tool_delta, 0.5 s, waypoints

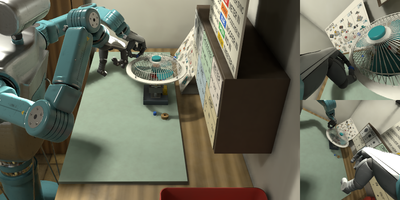R -109 526 980, 0 100 0, 71 0 71, 40, tips 15 9 115, 15 84 117, 6 44 74. L -54 702 1438, 0 100 0, -76 0 -65, 2, tips 18 -34 106, 18 -58 108, 7 -44 63. Base. Camera 1671, 0 54 84, 100 -1 0

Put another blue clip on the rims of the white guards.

R500500500500500500499t500500500m500500500 L500500508500500500498t500497499i501504498m500500500 B500500500
